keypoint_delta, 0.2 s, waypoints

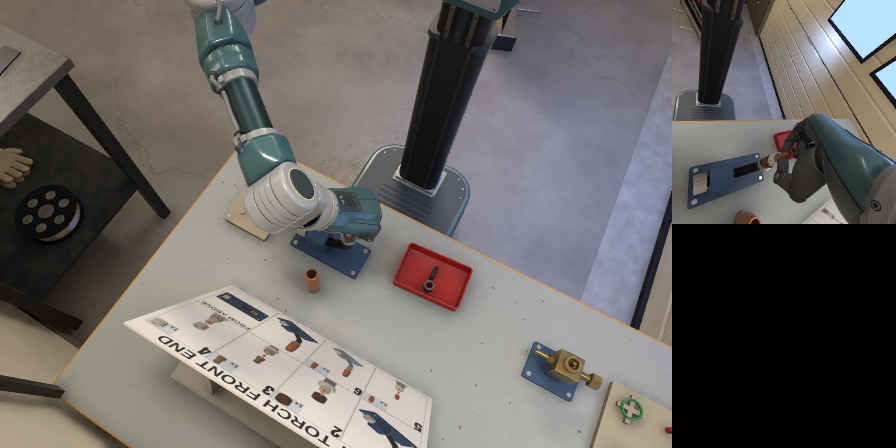R 22 708 323, 0 100 1, 94 0 34, 0, tips 17 35 106, 19 55 108, 6 43 69, -10 41 61, -20 39 55. Camera 863, 0 91 42, 100 1 0

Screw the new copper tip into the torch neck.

R497500499501501509503501490t501505498i501494497m500500497r500500497l500500498
